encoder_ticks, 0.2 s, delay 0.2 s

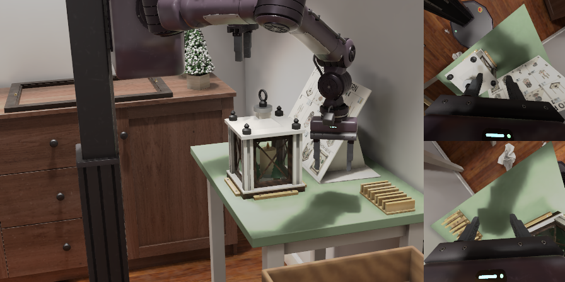R joints 99 52 -125 100 -62 1 73, 461 -289 133, 0 0 -100, -89 45 0, 66. L joints 139 31 -116 132 -63 32 -30, 336 92 355, 0 0 -100, 64 77 0, 50. Torso joints 813. Base. Camera -124 -1646 682, 19 93 -31, 98 -21 -4
3178,2643,624,3187,1347,2055,2878,66,3635,2397,729,3555,1334,2409,1710,50,813,0,0,2048

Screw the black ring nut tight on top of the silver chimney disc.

done
